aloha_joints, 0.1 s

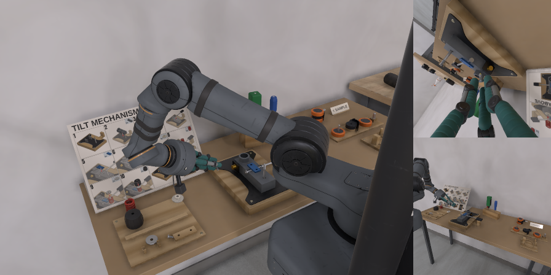R joints -20 -20 60 96 -75 82 57, 559 71 135, 19 -81 -56, 9 58 -81, 13. Torso joints 827. Base. Camera -222 477 772, 77 -38 -52, -47 -88 -5
[-0.354, -0.356, 1.044, 1.682, -1.314, 1.432, 0.991, 0.10, 0.827, 0.000, 0.000, 0.000]

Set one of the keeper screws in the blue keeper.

[-0.341, -0.303, 1.141, 1.750, -1.479, 1.468, 1.454, 0.06, 0.827, 0.000, 0.000, 0.000]
